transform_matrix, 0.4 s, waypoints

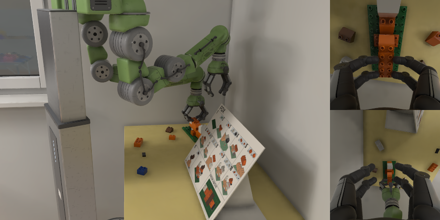R 539 -112 271, 1 0 -100, -97 23 0, 43, tips 18 -29 147, 18 29 147, -18 28 147, -18 -28 146. L 557 73 64, 0 1 -100, -97 24 0, 26, tips 19 23 129, 18 -20 129, -18 -20 129, -18 22 129. Base. Camera -350 -1169 654, 48 82 -33, 87 -50 1
right matrix: -0.233 -0.973 0.006 0.539 -0.973 0.233 0.003 -0.112 -0.005 -0.005 -1.000 0.271; gripper: 0.043; thumb: 0.018 -0.029 0.147; index: 0.018 0.029 0.147; middle: -0.018 0.028 0.147; ring: -0.018 -0.028 0.146
left matrix: -0.236 -0.972 0.001 0.557 -0.972 0.236 0.011 0.073 -0.011 0.002 -1.000 0.064; gripper: 0.026; thumb: 0.019 0.023 0.129; index: 0.018 -0.020 0.129; middle: -0.018 -0.020 0.129; ring: -0.018 0.022 0.129
base: 0.000 0.000 0.000

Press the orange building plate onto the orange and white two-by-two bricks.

right matrix: -0.233 -0.973 0.004 0.541 -0.973 0.233 0.003 -0.112 -0.004 -0.003 -1.000 0.270; middle: -0.018 0.028 0.146; ring: -0.018 -0.029 0.146
left matrix: -0.232 -0.973 -0.010 0.556 -0.973 0.231 0.012 0.074 -0.010 0.012 -1.000 0.055; gripper: 0.024; thumb: 0.019 0.023 0.130; ring: -0.018 0.022 0.130
